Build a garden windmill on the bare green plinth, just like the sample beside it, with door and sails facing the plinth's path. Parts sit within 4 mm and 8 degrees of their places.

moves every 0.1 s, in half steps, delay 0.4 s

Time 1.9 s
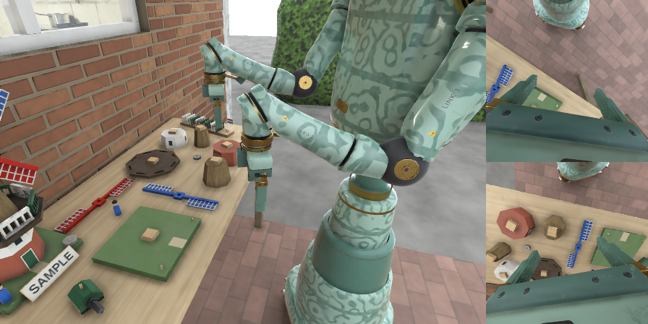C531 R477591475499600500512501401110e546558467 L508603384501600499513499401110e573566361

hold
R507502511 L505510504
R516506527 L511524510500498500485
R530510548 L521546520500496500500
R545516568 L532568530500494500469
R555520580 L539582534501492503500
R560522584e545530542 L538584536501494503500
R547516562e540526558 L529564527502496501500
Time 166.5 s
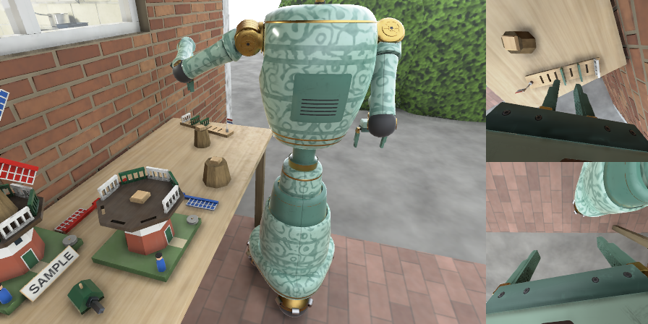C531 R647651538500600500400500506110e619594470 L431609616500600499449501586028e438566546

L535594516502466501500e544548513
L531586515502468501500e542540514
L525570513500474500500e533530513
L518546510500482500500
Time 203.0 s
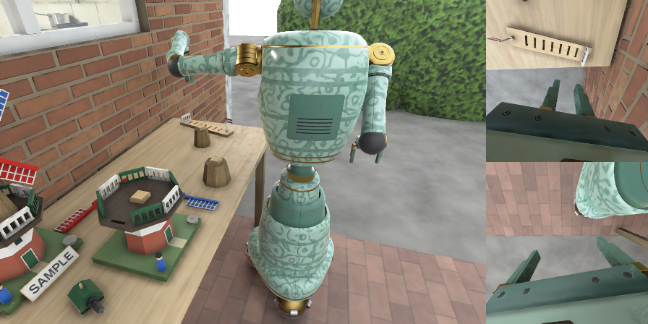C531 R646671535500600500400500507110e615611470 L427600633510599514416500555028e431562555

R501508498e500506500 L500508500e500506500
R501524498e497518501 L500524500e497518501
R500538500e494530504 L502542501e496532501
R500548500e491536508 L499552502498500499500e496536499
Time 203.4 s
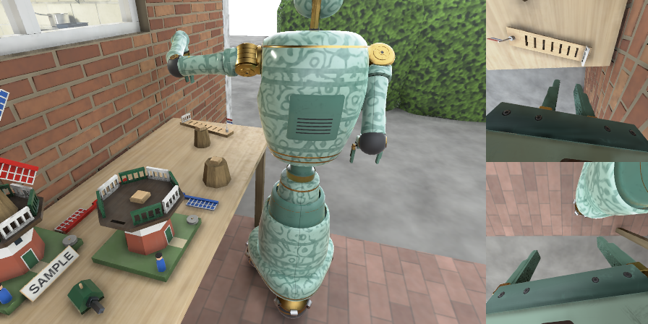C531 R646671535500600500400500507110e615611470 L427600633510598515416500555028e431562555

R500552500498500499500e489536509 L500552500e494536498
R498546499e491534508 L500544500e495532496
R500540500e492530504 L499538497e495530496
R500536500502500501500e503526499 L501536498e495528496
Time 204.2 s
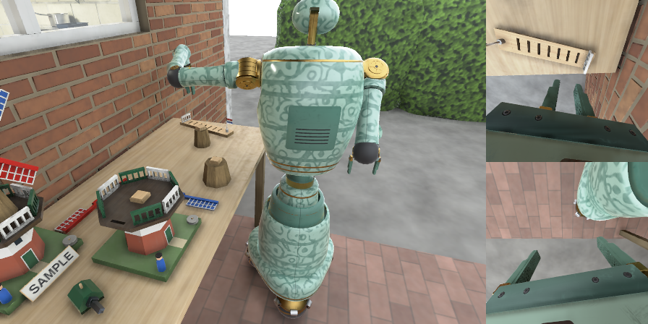C531 R646688535500600499400500507110e613622472 L427617633510599514416501555028e430573555

hold
L500502500
hold
R502496501 L500496500
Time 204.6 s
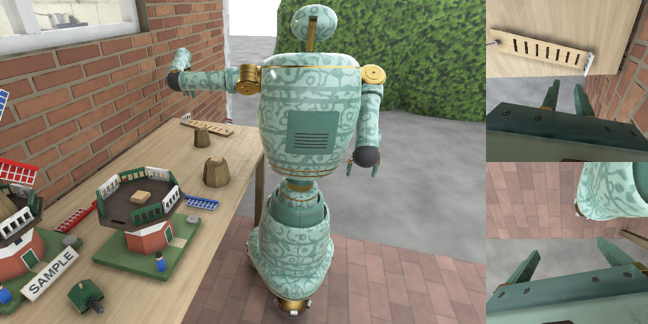C531 R646691535500600499400500507110e614626471 L427620633509599515416500555028e429577554

R502490501e503492497 L501488498e501494498
R500480500502500501500e501484496 L501478498e501486498
R500470500e502476494 L501468498e503478499
R500462500e506472496 L501462498501500498500e504474501
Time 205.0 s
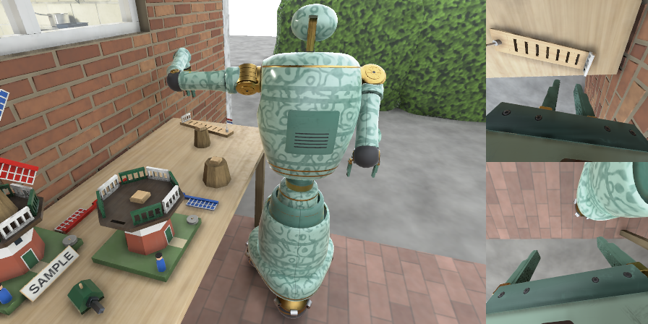C531 R646691535500600499400500507110e613626471 L427620633509599514416500555028e429577554

R500456500e508468494 L500452500e504468499
R500448500e509466492 L500446500502500501500e505466504
R500446500e511464493 L500446500e505464504
R500450500e511464493 L501450498e505462504
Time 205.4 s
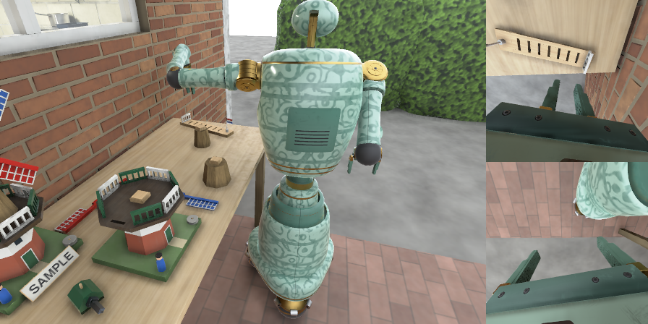C531 R646685536500600500400500507110e614623470 L427614633510598515416500555028e429574554

R501456498500500500500e508466494 L501456498e505462504
R500458500e506466496 L500456500e505462504
R500458500e506466496 L502456501e505462504
R500460500e505466497 L500460500e506462502
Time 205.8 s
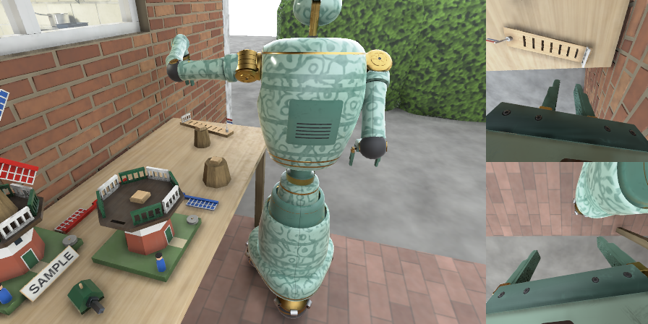C531 R646674536500600500400500507110e616615469 L427603632510598516416500555028e430566554

R500458500e505466497 L500458500e506460502
R500456500e508466496 L500456500e505460504
R500458500e507466498 L500458500e506462502
R501460498e505466497 L502460501e506462502
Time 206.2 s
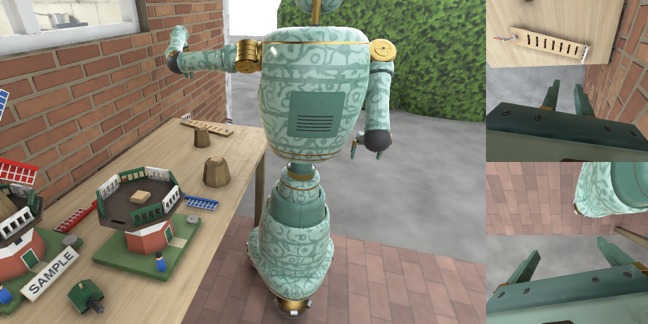C531 R646665536500600501400500507110e618608468 L427593632510598516416500555028e431558555

R503458499e505466497 L500458500e504460501
R501460498e505466497 L501460498e504460501
R500462500e504466499 L501462498e506462502
R500462500e504464499 L500462500e505460504
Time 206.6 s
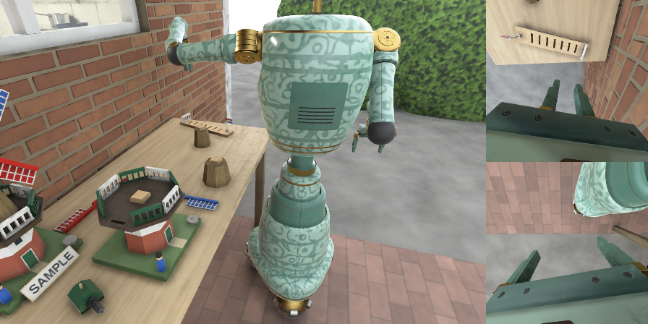C531 R646656536500600501400500507110e619600468 L427584633510598516416500555028e433550555

R500456500e507462498 L500456500e505456504
R501456498e504462499 L500456500e505456504
R501458498e503464499 L500458500500500500500e505458504
R500462500e504466499 L502462501e503460503
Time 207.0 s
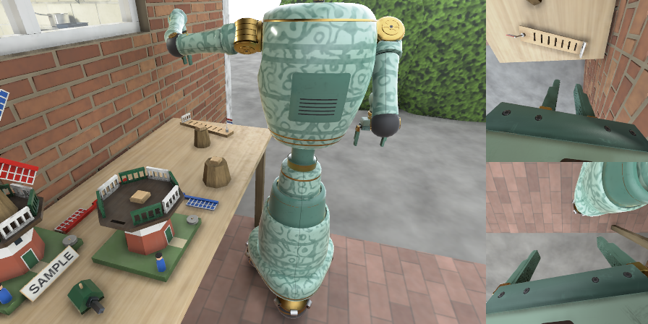C531 R646647535500600501400500507110e620592467 L427576632510598515416500555028e433541555

R500462500498500499500e504466499 L502464501e504460501
R500466500e499464502 L500466500e504460501
R500474500e497466501 L498474499e504466499
R501484498e498478499 L500484500e502478501
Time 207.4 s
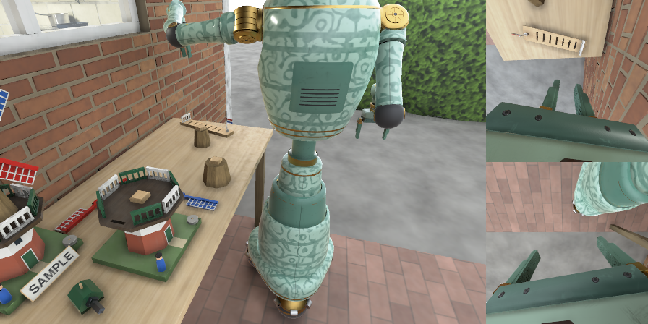C531 R646638535500600501400500507110e621584467 L427566633510598515416500555028e434532556

hold
R500498500
hold
L501498498500500500500
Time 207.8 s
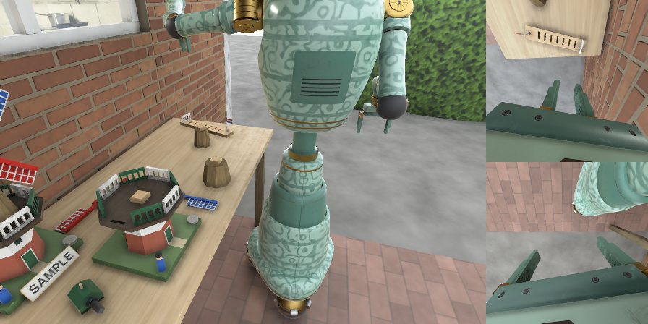C531 R646631535500600500400500507110e621577467 L427560633510598515416500555028e435524556

L501498498
L503502499
L514516496
L528534492
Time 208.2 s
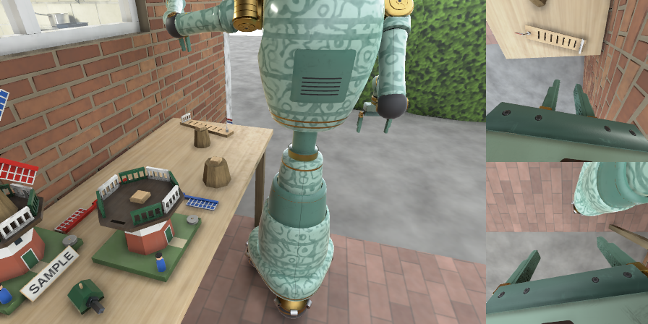C531 R646631535500600500400500507110e621576467 L427560633510598515416500555028e435523556

L547558486503500499500
L561574482506500496500
L565582482
L567584482504500495500
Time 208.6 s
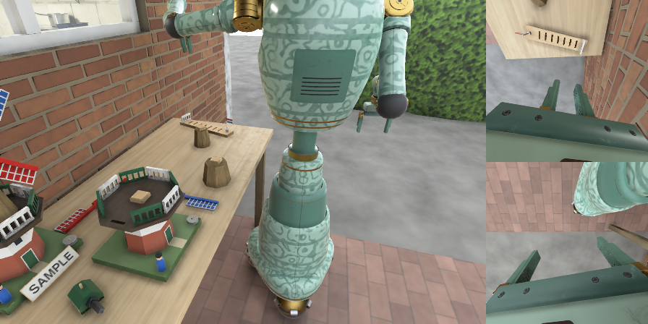C531 R646631535500600500400500507110e621576467 L429563632510598515416500555028e435524555

L569584483504500495500
L568584481506500496500
L568584481506500496500
L568584481506502496500
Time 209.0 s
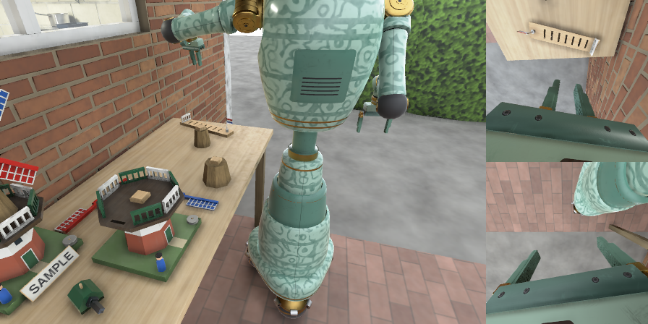C531 R646631535500600500400500507110e621576467 L442579629511598518416500555028e432527548

L568584481
L567584482505500497500
L567584482506500496500
L567582482506500496500
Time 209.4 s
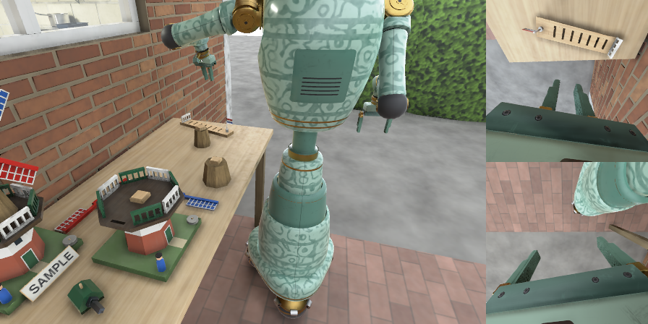C531 R646631535500600500400500507110e621576467 L457598625514597521416500555028e432532544

L565582482505500497500
L563578483505500497500
L551562486
L533540490503500499500
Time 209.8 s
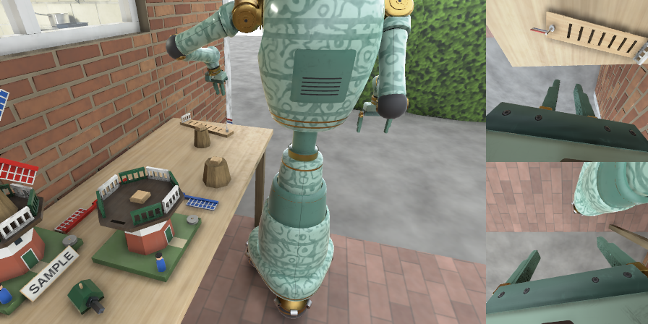C531 R646631535500600500400500507110e621576467 L472617621517595525417500556028e436542543

L515520494
L505506497
hold
hold
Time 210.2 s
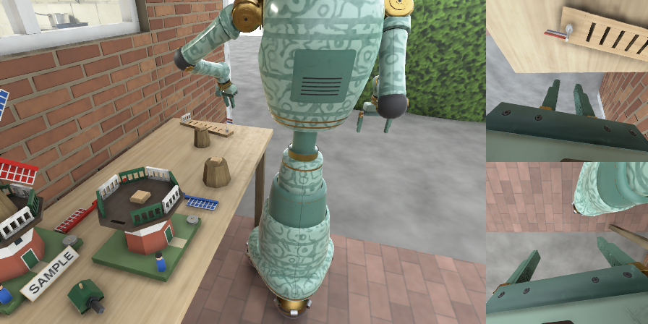C531 R646631535500600500400500507110e621576467 L484632618519594527417500556028e442553543

hold
Le508516490
Le518532479
Le523540474
Le527542475
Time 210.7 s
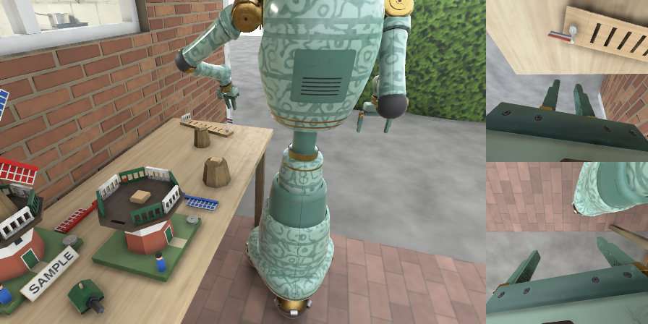C531 R646631535500600500400500507110e621576467 L485633617519594528417500556028e443555543

Le532544475
Le538546475
Le539542479
hold
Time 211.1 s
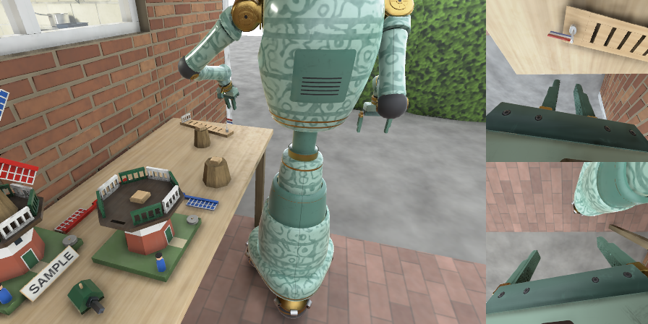C531 R646631535500600500400500507110e621576467 L485633617519594528417500556028e446560539

L500500500
hold
hold
hold
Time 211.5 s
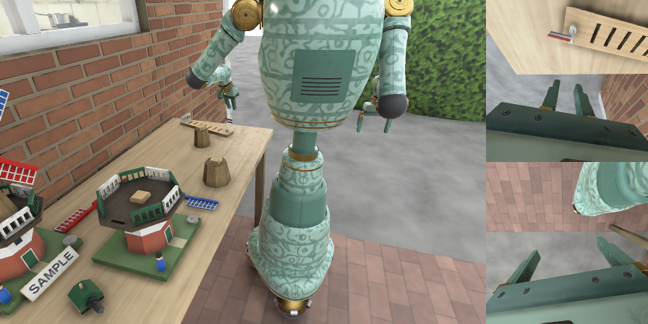C531 R646631535500600500400500507110e621576467 L485633617519594528417500556028e453569534

L486488504497500501500
L468474508495500503500
L445456513492500504500
L428442518492500506500
L422436520489500507500e471460528
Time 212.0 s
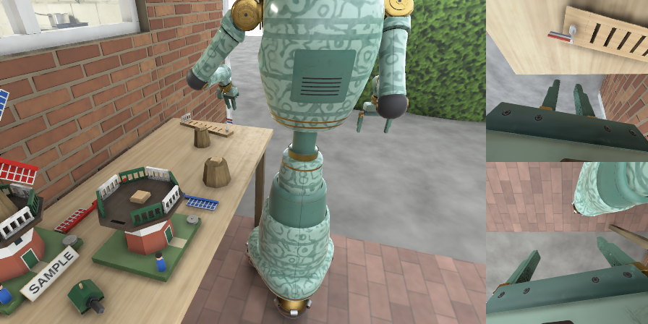C531 R646631535500600500400500507110e621576467 L485633617519594528417500556028e454570534

L421436522487500506500
L419434521489498507500
L419434521489498509500
L417434521489500509500
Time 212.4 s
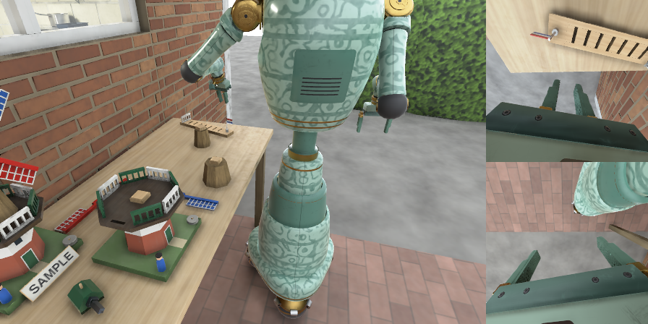C531 R646631535500600500400500507110e621576467 L472623620515596522417500555028e448564538

L420436519489500507500
L420434519489498509500
L419434521489498509500
L421436522489500509500
